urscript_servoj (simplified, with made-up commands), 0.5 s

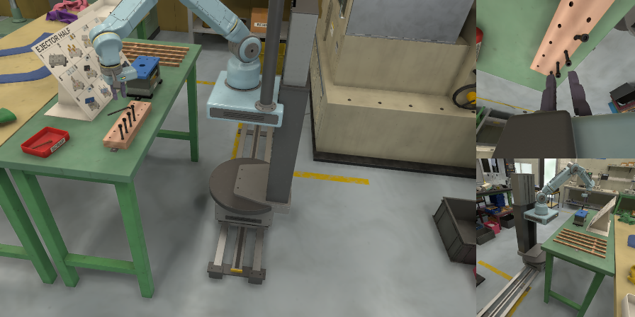R joints -36 42 21 82 -35 69 86, 446 439 977, 0 0 -100, -71 -71 0, 18. Torso joints 515. Base. Camera -104 1453 1597, 9 -77 -63, -99 -15 4
servoj([-0.6350, 0.7268, 0.3606, 1.4385, -0.6092, 1.2064, 1.5091])
rq_move(190)
set_torso([0.515])
set_base([0.000, 0.000, 0.0000])

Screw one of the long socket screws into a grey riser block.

servoj([-0.5178, 0.6926, 0.5207, 1.5788, -0.7154, 1.1455, 1.0366])
